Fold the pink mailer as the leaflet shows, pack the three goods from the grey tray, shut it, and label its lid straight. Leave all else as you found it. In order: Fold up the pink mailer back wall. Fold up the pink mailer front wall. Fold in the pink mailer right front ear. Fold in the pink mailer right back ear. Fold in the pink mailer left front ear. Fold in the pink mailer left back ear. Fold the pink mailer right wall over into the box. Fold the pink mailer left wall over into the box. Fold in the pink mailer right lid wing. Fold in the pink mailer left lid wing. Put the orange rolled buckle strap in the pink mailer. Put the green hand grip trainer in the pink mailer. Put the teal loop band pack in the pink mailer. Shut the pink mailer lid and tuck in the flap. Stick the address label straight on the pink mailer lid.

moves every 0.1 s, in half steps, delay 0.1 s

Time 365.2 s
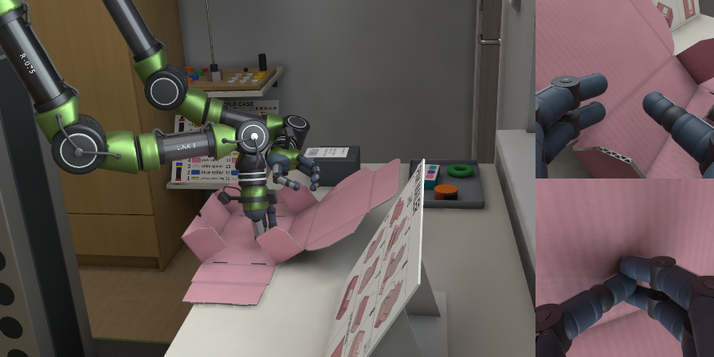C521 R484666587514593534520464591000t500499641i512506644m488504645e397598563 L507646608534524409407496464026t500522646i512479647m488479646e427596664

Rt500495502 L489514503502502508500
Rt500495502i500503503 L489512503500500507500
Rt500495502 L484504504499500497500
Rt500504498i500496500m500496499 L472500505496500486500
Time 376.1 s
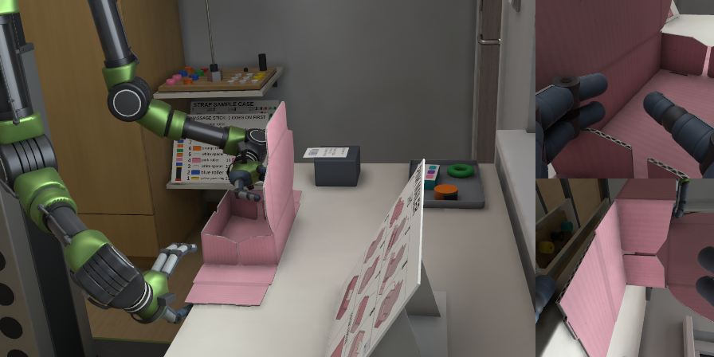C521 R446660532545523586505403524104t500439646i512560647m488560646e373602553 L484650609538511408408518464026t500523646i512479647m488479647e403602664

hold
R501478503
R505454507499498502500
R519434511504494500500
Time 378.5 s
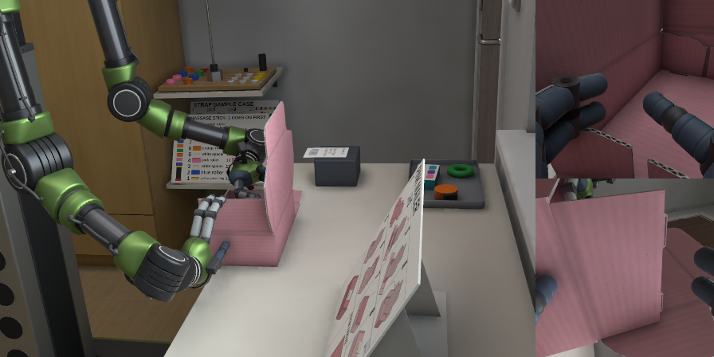C521 R462643553536479591496402479097t500442646i512556647m488556646e381601548 L484650609538511408408518464026t500522645i512479647m488479646e403602664

R501528510496500500500t500505500i500495500m500494500 Lm500505499
R503522511492500502500t500505500i500495500m500494500
R504518514485500503500t500505500i500495500m500494500
R503514518474500506500t500505500i500495500m500494500
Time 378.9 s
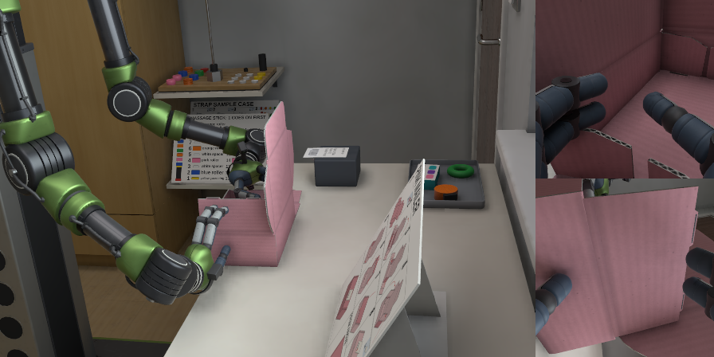C521 R463648555536485592497401485078t500455646i512550646m488549646e381601548 L484650609538511408408518464026t500522645i512479647m488479646e403602664

R503512523464500507500t500505500i500495500m500494500
R502506524457500507500t500505500i500495500m500494500 Lm500505500
R504504525454500508500t500505500i500495500m500495500
R504502525456500509500t500505500i500495500m500495500
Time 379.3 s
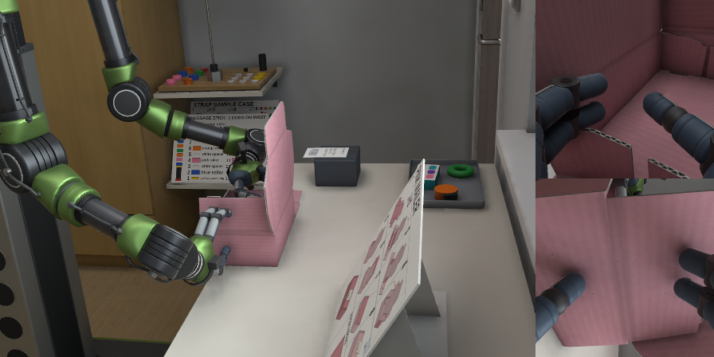C521 R463650557536506593501400506064t500463645i512546646m488543646e377602552 L484650609538511408408519464026t500522645i512479647m488478647e403602664

R505504524456500509500t500504500i500495500m500495500
R505506524456500509500t500504501m500495500
R505506524453500510500t500504501m500495500
R505508524453498510500t500504501m500495500 Lm500506498
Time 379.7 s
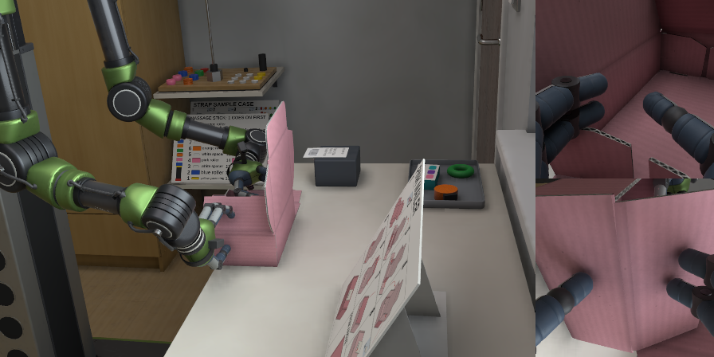C521 R464651560535537586507407537055t500469645i512546646m488537646e370602557 L484650609538511408408519464026t500522645i512479647m488478647e403602664

R505510524454494508500t500504500i500499500m500495500 Lt500501501
R503514523455490506500
R501516522455488506500t500500501m500495500 L496514500
R501520519455490506500t500502500i500496500m500498500 L496510500m500507498
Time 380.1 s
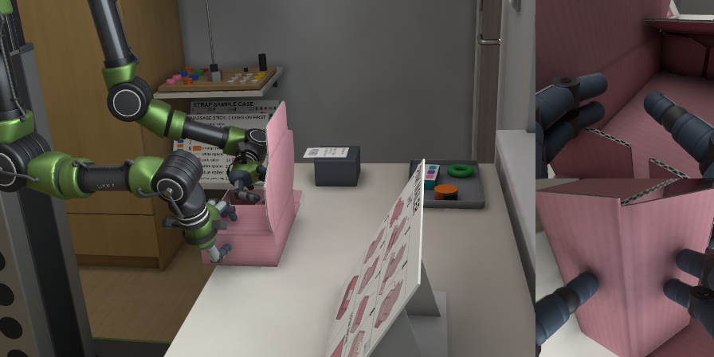C521 R464653562530559575509420559051t500472644i512544646m488536646e368602557 L484650609538511408408519465027t500523646i512479647m488478647e403602664

R500522516455490506500t500504500i500494500m500496500 L496506500
R501522514453494505500m500497500 L496502500t500500499
R499524513453496505500m500496500 L496500500
R500524512453502505500m500495500 L497498501m500505499
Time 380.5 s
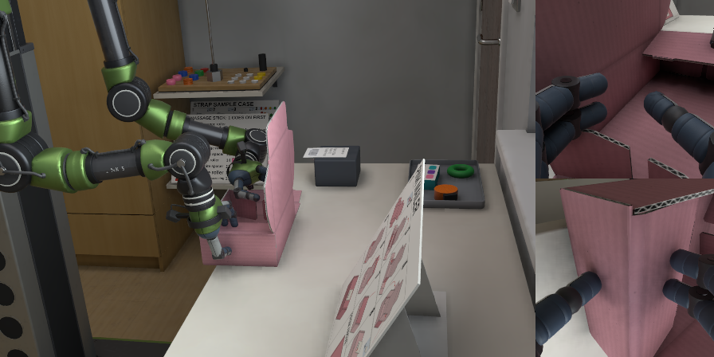C521 R464656563524579557509440579046t500474644i512540646m488535646e367602557 L484650609538510408408518464025t500523646i512479647m488481646e403602664

R499522509453504505500 L497496501m500503500
R501518505453506505500 Lm500501500
R501514503456506505500 L498498499m500499501
R501510498466506503500t500504500i500497500m500495500 Lm500496501
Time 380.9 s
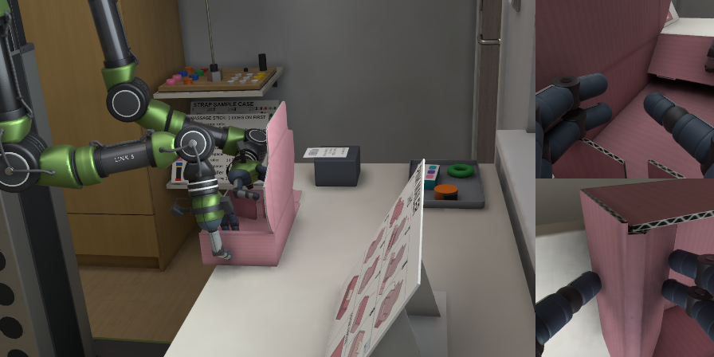C521 R464660564521593529513468594044t500475645i512539646m488533646e369602556 L484650609538509408408518464024t500523645i512479647m488484645e402602664

R500506493480504502500 Lm500495501
R497504485497502501500t500504500i500497500m500495500
R496504479513498498500t500505499i500496500m500494499
R496502479525496496500t500506499i500495500m500493500 Lt500499500
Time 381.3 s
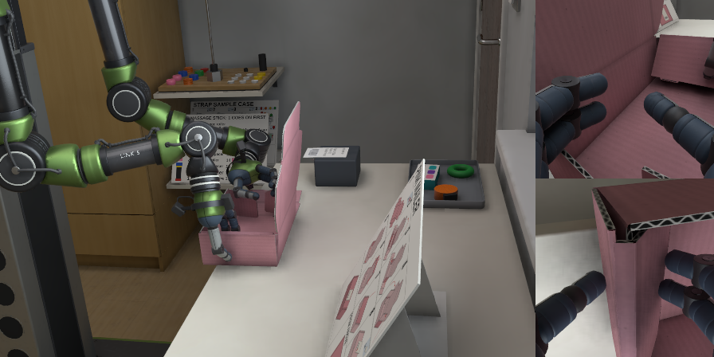C521 R464661563521595523514474595039t500478645i512536646m488532646e370602556 L484649609538509408408518464026t500523645i512479647m488479646e402602664

R497498485531496495500t500506498i500494499m500492499
R499494490533496496500t500506498i500494499m500490498
R498494492533496496500t500507498i500494499m500489498
R499494495531496495500t500508498
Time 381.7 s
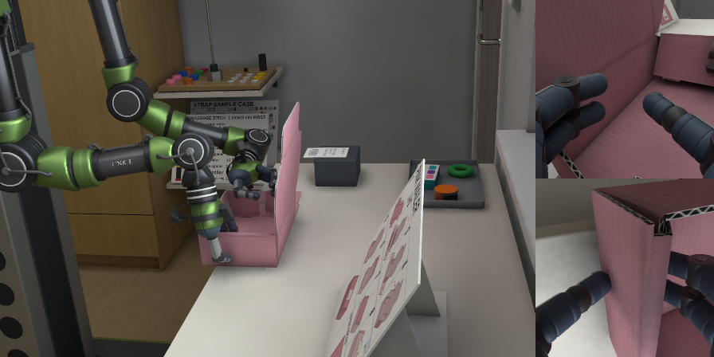C521 R464661561522589541511456589031t500482644i512531646m488529646e367602557 L484649609538509408408518464026t500522645i512479647m488479646e402602664

R499494495528496495500t500508498i500495500m500490498
R499496497520496498500t500509498i500494499m500490498
Rt500509497i500494499m500489497
R499498502503500499500t500509497i500493498m500489497
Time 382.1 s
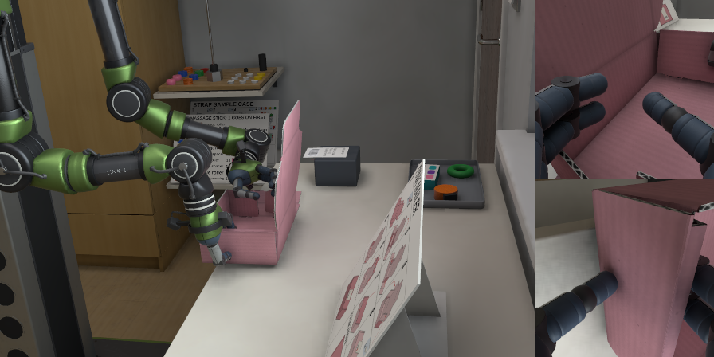C521 R464660560523581554508443582021t500487643i512526645m488524646e367602557 L484649609538509408408518464026t500522645i512479647m488479647e402602664

Rt500509497i500494499m500489497
Rt500510497i500494499m500490498
Rt500510497m500490498
Rt500511496i500494499m500489497 Lt500501500
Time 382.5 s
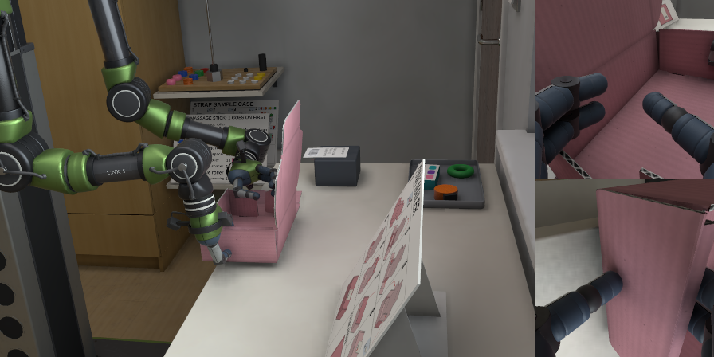C521 R464660560523581555508442581013t500490643i512521645m488520645e367602557 L484649609538509408408518464026t500522645i512479647m488478647e402602664

Rt500512495i500493498m500488496
R499502502492502502500t500513494i500492498m500486496
R500506504479504504500t500514494i500491498
R500508507466504503500t500515493i500491497m500485495
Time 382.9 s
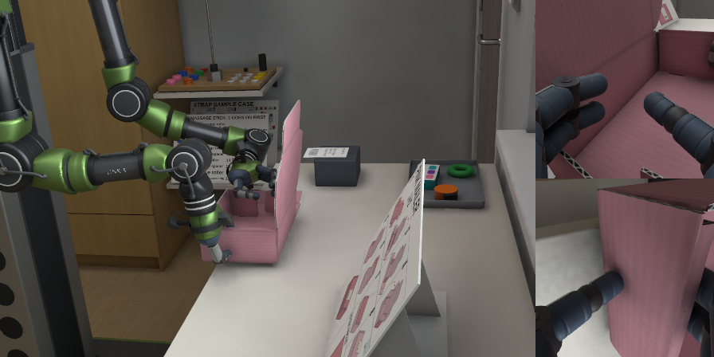C521 R464660560522583550509447584011t500491643i512520645m488518646e367602557 L484649609538509408408518464027t500523645i512479647m488478647e402602664

R499510509459506504500t500516493i500491497m500485495 Lm500501500
R499510509456506505500t500515493 Lt500500501
R500510507458508506500t500513494i500494498m500488496
R500508507467506504500t500512494i500493498m500487495
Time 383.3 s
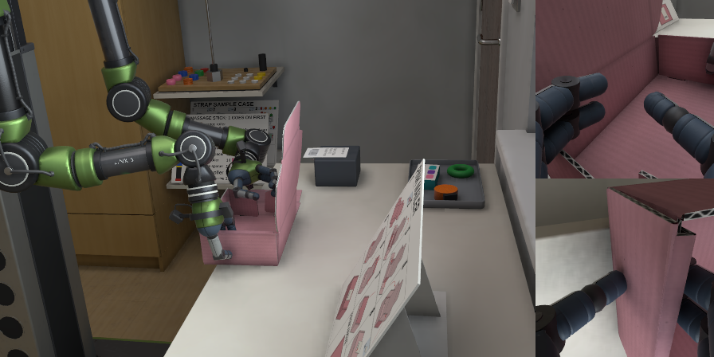C521 R464662561522593529513468594005t500494642i512517644m488516645e368602556 L484650609538509408408518464027t500523646i512479647m488478647e402602664

R500504504480504502500t500513494i500492498m500486495 Lt500499500
R499502502500500500500t500512494
R498500499517498498500t500514494i500491498m500485495
R498498496529496498500 Lt500499499
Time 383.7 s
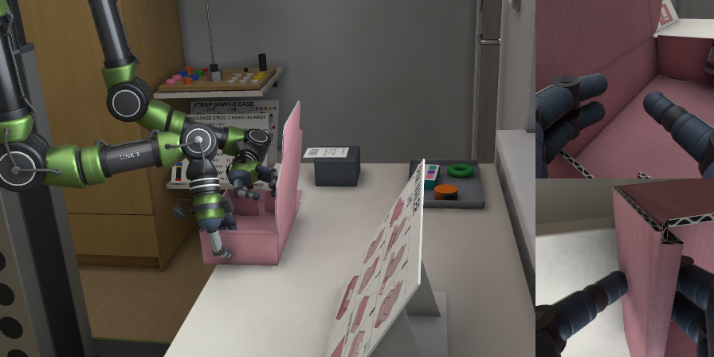C521 R464662561521595521515475596004t500495642i512516644m488515645e369602556 L484650609538509408408518464026t500522646i512479647m488478647e402602664

R498496496533494496500i500491497
R499494495534494494500t500514493i500489496m500483493 Lm500502500
R497494494535494495500t500508497i500493497m500487495
R497494494533496496500
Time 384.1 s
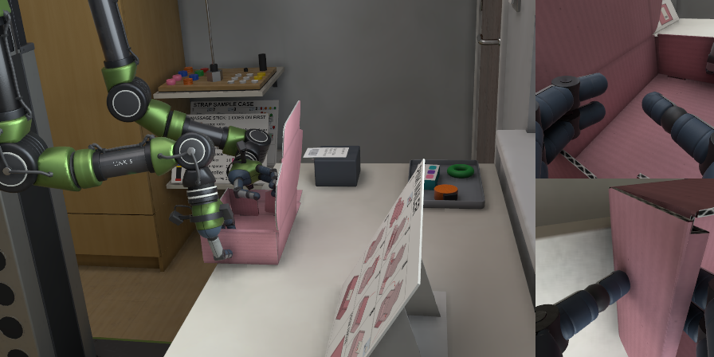C521 R464662561522590539511458590004t500496642i512518645m488517646e367602556 L484650609538509408408519464025t500521645i512479647m488479647e402602664

R497494494532496497500t500507498 Lt500501500
R498494496523496497500t500508497i500491496m500485494
Rt500510495i500489495m500483493
R500496500508500498500t500514494i500487495m500482493
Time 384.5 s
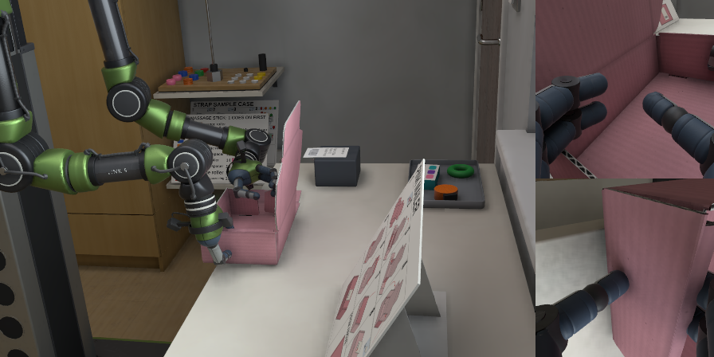C521 R464661560522582552508445583007t500494643i512518645m488517646e367602557 L484649609538509408408518464025t500522645i512479647m488480647e402602664

Rt500509497i500492497m500486495 Lm500499500
hold
Rt500510496m500486494
Rt500512495i500490496m500484493
R497496501t500514493i500488495m500482492
Rt500515493i500487495m500481492
R497496501505500499500 L498498499499502497500
R499494502500498500500 L497482494503504490500
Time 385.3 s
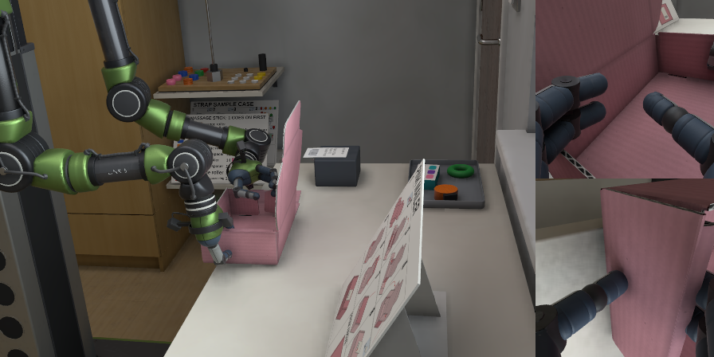C521 R464661560523582552509445583006t500494643i512518645m488517646e367602557 L484649609538509408408518464026t500522645i512479647m488479647e402602664

R499494502496498500500 L495468485507508481500t500500501
R498494503491500499500 L491468479512514472500
R496498502488502500500t500508498i500492497m500487495 L491476476515516467500
R498498503486502501500t500507498 L492482474516518465500
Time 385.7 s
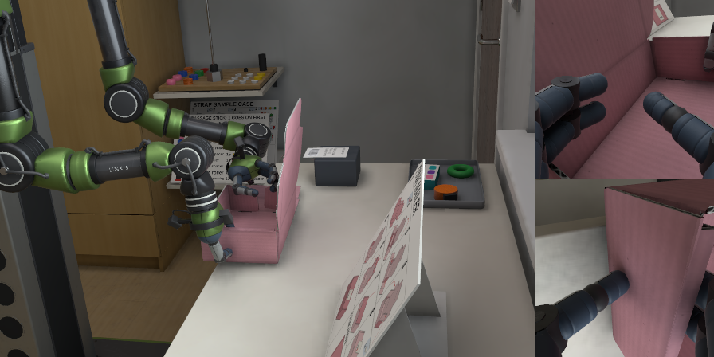C521 R464660561522585548509449586005t500495643i512518645m488516646e367602557 L483645606533510406409531471026t500522646i512479647m488479647e400602664

R499500502486502501500 L492484474515518462500t500500499
L492484474517518463500
L490484473517518463500
R499498502 L490484473517518463500
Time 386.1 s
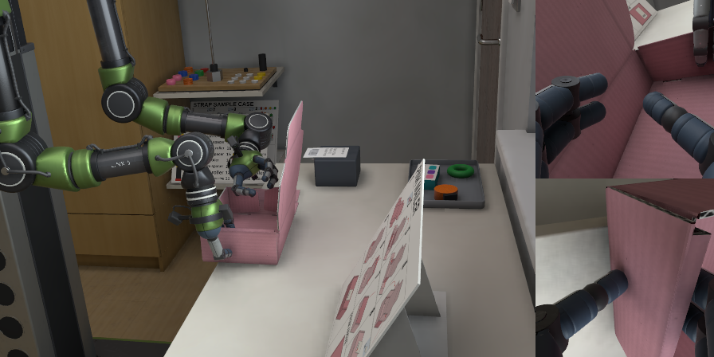C521 R464660561522589541510456589006t500494644i512517645m488516647e367602557 L482643602526512404415550483026t500522646i512479647m488479647e400602664

L490484473517518463500
L490484473517518463500
L490484473517518463500
L490486473516516465500
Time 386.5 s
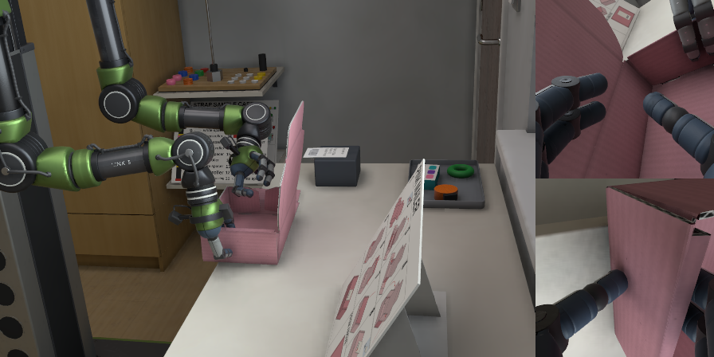C521 R464660561522589541510456589006t500494644i512517645m488516647e367602557 L480640597518518403430571500026t500522645i512479647m488479647e398602664

L491486472516516465500
L492486465517518463500
L495486456517518463500
L501490443517518463500
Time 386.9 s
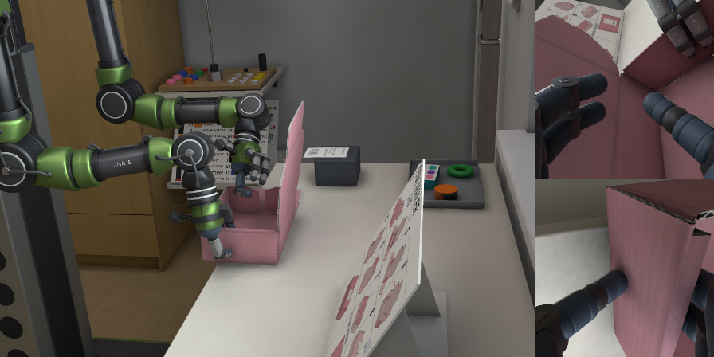C521 R464660561522589541510456589006t500494644i512517645m488516647e367602557 L478638592513523404445583512026t500522645i512479647m488479647e397602664

L502494432518516464500
L505496427518516464500
L504494426517518463500
L505494424517518463500
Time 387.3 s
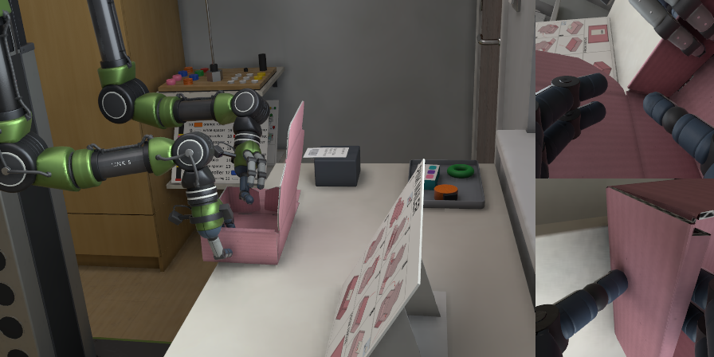C521 R464660561522589541510456589006t500494644i512517645m488516647e367602557 L479637581508531405467591527026t500522645i512479647m488479647e400602662

L504494426516518465500
L505494424516516465500
L504496426516516465500
L501502427514514471500
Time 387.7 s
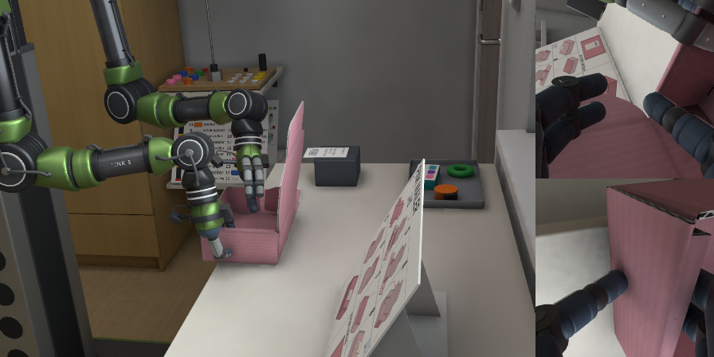C521 R464660561522589541510456589006t500494644i512517645m488516647e367602557 L480637565506540408494592539026t500522645i512479647m488479647e406601656

L500506433510510478500
L499510446505506487500
L499512462
L498516480
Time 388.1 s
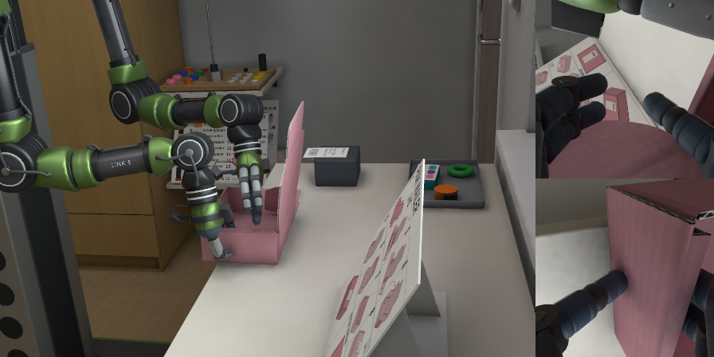C521 R464660561522589541510456589006t500494644i512517645m488516647e367602557 L480638555505544410508589544026t500522645i512479647m488479647e409600652

L497518494
L497520501
R497500501498500499500 L497522501
R499504502490502501500 L499522502
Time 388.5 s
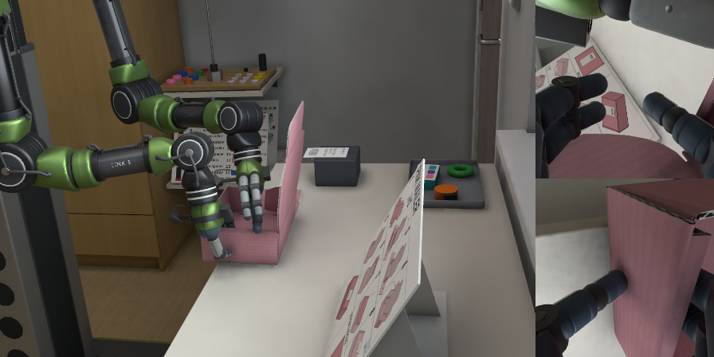C521 R464660561522589541510456589006t500494644i512517645m488516647e367602557 L480641552505544410509589544026t500522645i512479647m488479647e410600651

R500510504481504501500 L499526502t500502501
R500512504477504503500t500509497i500491496m500486494 L499530502t500505502
R500514504477504503500 L500530500t500509503
R500514504485502503500t500511496i500491496m500486494 L500526500t500513504
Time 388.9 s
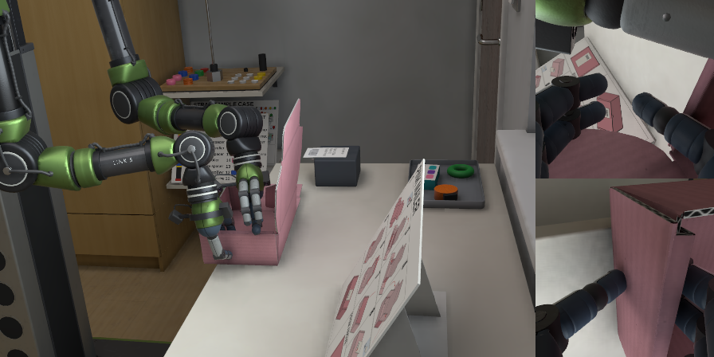C521 R464662561522592532512465593005t500493644i512516644m488515646e368602556 L480644552506544411509589545016t500513643i512479647m488479647e410600651

R500514504490502501500t500513495i500489496m500484494 Lt500517505
Rt500515493i500488495m500483492 Lt500521505
R501512503t500515493i500487495m500482492 L500518500t500523505
R501510503503498502500 L500506500t500525505
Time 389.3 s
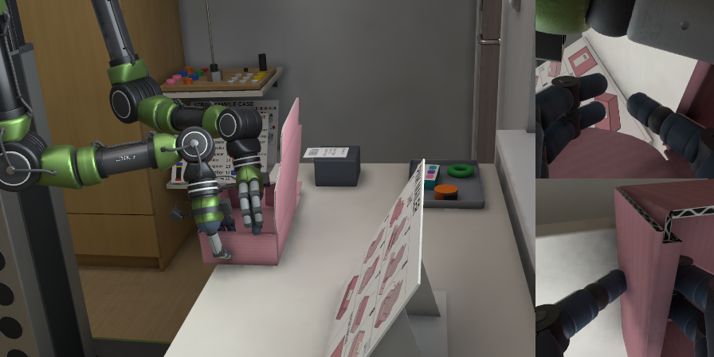C521 R464662561522594524513472595004t500494644i512516644m488515646e369602556 L480644552506545411509589545014t500510642i512479647m488479647e410600650

R499508502505498503500 L500492500t500527505
R500504500509498501500 L501480498t500526504
R498500499509498501500 L499474497t500522503
R498498499507500500500 L499468502
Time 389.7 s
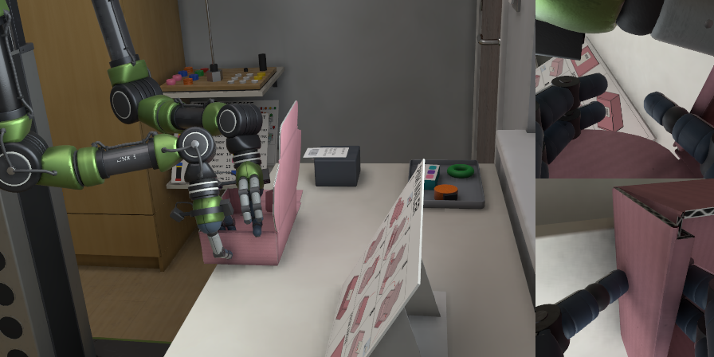C521 R464662561521594527513470595004t500495643i512517644m488515646e369602556 L480642552506545411509589546029t500526646i512479647m488479647e410600650

L497466512t500507500
L496466544t500493499
Rt500511495i500488495m500482492 L492470569t500485498
Rt500507497i500490496m500485494 L493480560t500484498
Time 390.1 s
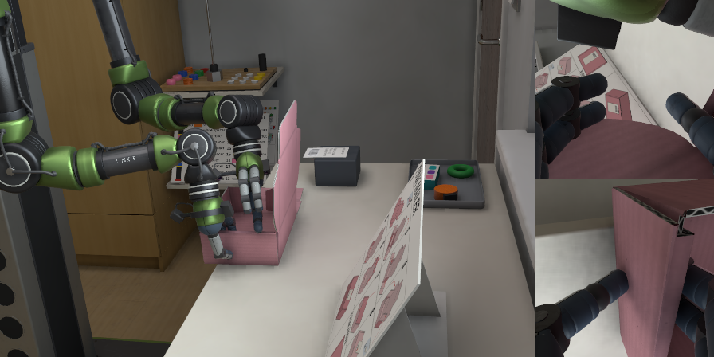C521 R464662561521593529513468594004t500495643i512517644m488516646e368602556 L480637554505545411509589545042t500539647i512479647m488479647e409600652

L495490532
Rt500508497
Ri500491496
hold
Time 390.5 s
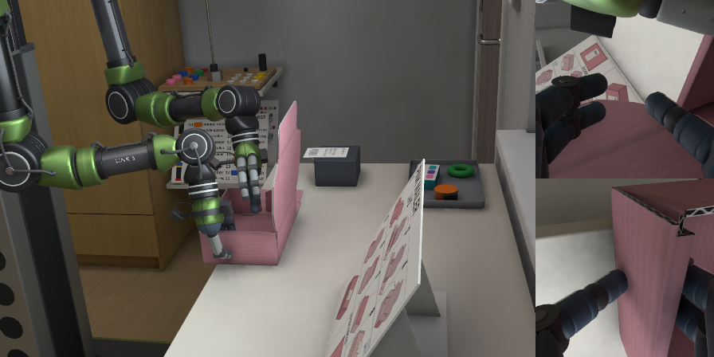C521 R464662561521593529513468594005t500494644i512517644m488515646e368602556 L479634562505544410509589544027t500523645i512479647m488479647e406601656

hold
hold
L496498502
R497500501
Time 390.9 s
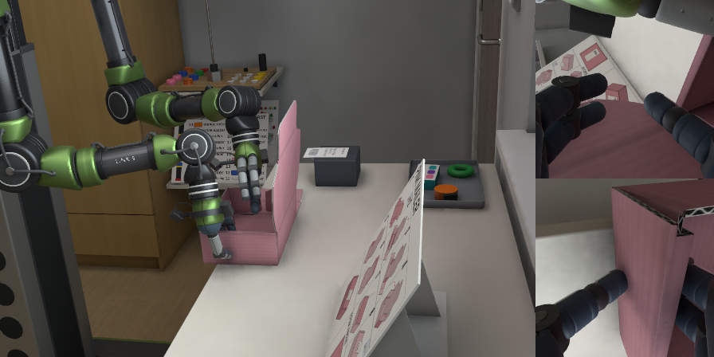C521 R464662561521593529513468594005t500494644i512517644m488516646e368602556 L479634562505544410509589544026t500523645i512479647m488479647e406601656

hold
hold
Rt500506498i500493498m500489496 L495498545t500505500i500494500m500495500
R497498501t500502499i500498499m500497499 L493496588t500513500i500486500m500486500
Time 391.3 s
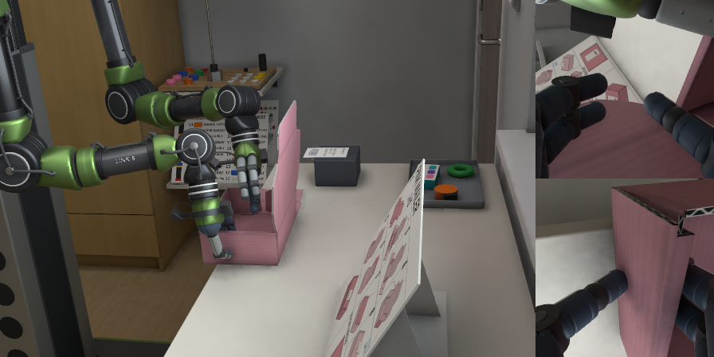C521 R464662561521593529513468594005t500494644i512517644m488516646e368602556 L479634562505544410509589544026t500523645i512479647m488479647e406601656

R498494503497502501500t500499500i500501500m500501500 L486494621497498501500t500521500i500479500m500478500
R500488507493506500500t500497500i500502500m500502500 L480492622493498500500t500525500i500474500m500474500
R503480511490510501500t500496500i500503500m500503500 L476492622491498499500t500527500i500472500m500472500
R506472510490514501500t500494500i500504500m500504499 L474492621491498499500
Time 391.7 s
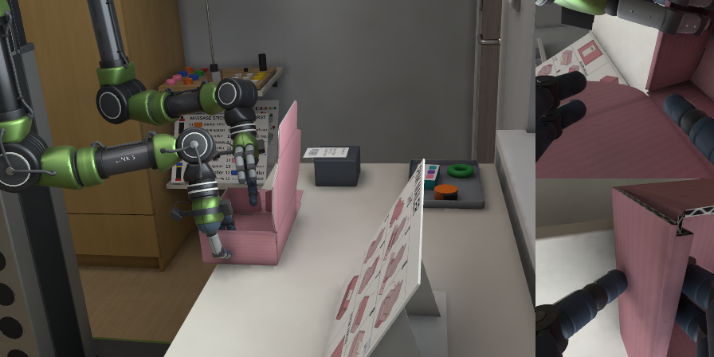C521 R464661562521594528514469594008t500493644i512519645m488518647e368602556 L477633580506543410508590543064t500542646i512460647m488460647e397602663

R506446506495508504500t500483501i500510501m500509500 L474492621491498499500
R508418502501504505500t500485501i500508501m500505500 L474494621491498499500
R507402500503500506500i500504501 L474494621491498499500
R505410507i500499501 L472496620490498501500
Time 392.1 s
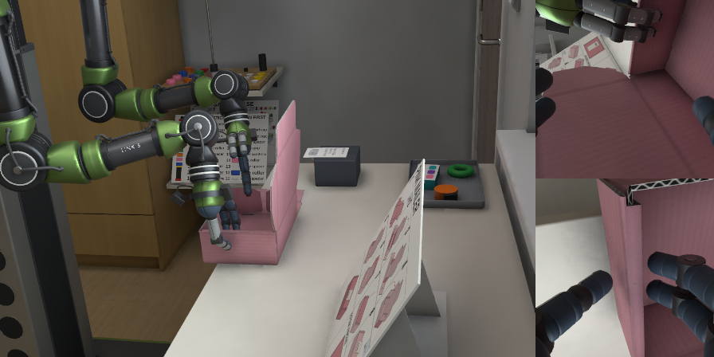C521 R465653563521595523520473594029t500479645i512526646m488524647e371602557 L473632602507538408508592538102t500560646i512441647m488441647e384601667

R515444541509498501500i500497501 L475506619490498501500
R525482577516498500500 L477522616492500502500
R534510598521496500500 L482542612493500500500
R534526598521498500500 L486558608493500500500
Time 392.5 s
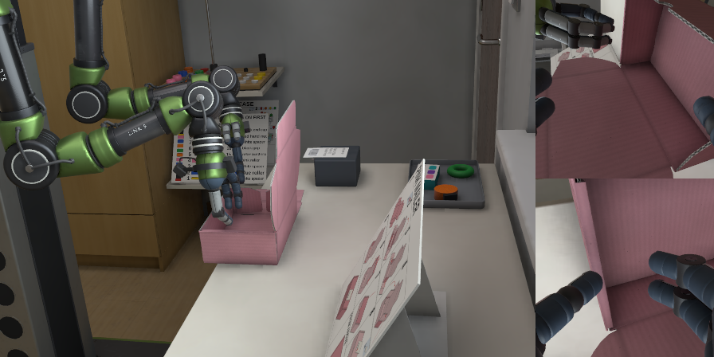C521 R469642571519594529519467592033t500475645i512525647m488524647e379602558 L469634626508531405507594532103t500560646i512440647m488440647e378600661

R525552572514498499500 L489566607492500502500
R513576545509500501500 L487568606492500502500
R503582518 L487568606494500503500
R499572506 L489568602495500501500
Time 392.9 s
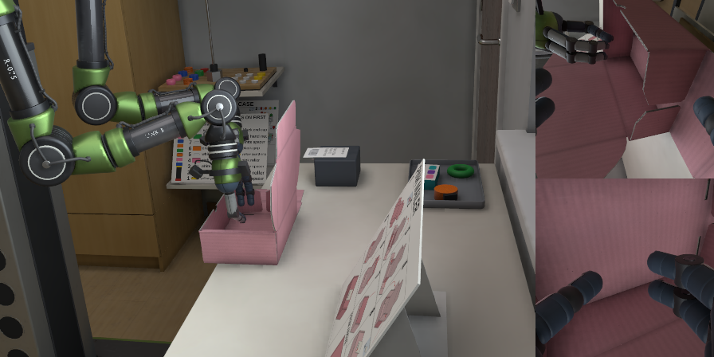C521 R473649583519591537519460590032t500475645i512525647m488524647e382601559 L467643642508527404506596527103t500560646i512440647m488440647e382601659

R498560499 L497572586495500501500
R498552499 L507574564
R498544499 L521560528
R498536499 L532538500
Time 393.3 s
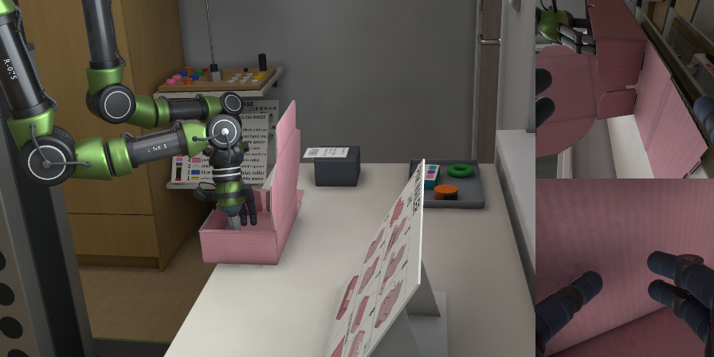C521 R473662584518591537519459589032t500475645i512525647m488524647e382601559 L466656658508522403505597523103t500560646i512440647m488440647e392602662

R497526498t500498501 L536512482
R496520500t500494503 L533498482
Rt500489505 L523492488502500501500
Rt500485506
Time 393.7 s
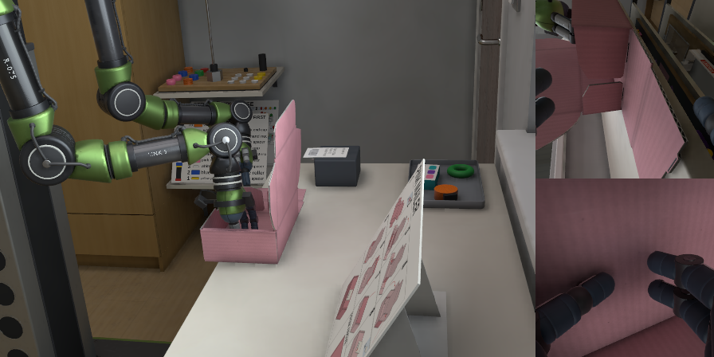C521 R473665584519591537519460590023t500485642i512525647m488524647e382601559 L472660657508523403505597523103t500560646i512440647m488440647e397602666

Rt500483506
Rt500481506
Rt500479506
Rt500477506
